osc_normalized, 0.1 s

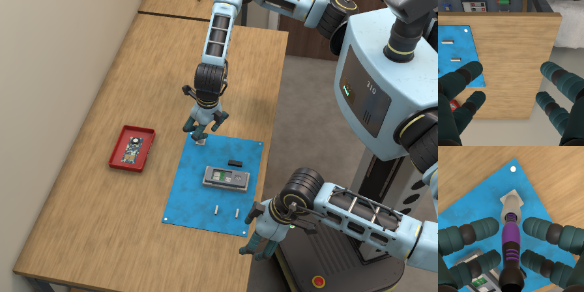R 467 -180 63, 6 -6 -100, -89 -46 -2, 19, tips 18 -18 109, 19 18 109, -19 17 109, -19 -18 109. L 479 232 178, 31 -17 -94, 49 87 0, 58, tips 19 37 131, 19 -36 131, -19 -37 131, -19 36 131. Base. Camera 707 680 1135, -19 -59 -79, -95 31 0

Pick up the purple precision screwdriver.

[0.000, 0.000, 0.000, 0.000, 0.000, 0.000, 0.71, -0.001, 0.014, 0.002, 0.000, -0.015, 0.000, 0.000, -0.013, 0.000, 0.000, 0.016, 0.000, 0.000, 0.000, 0.000, 0.000, 0.000, 0.000, -0.04, 0.000, 0.000, 0.000, 0.000, 0.000, 0.000, 0.000, 0.000, 0.000, 0.000, 0.000, 0.000, 0.000, 0.000, 0.000]
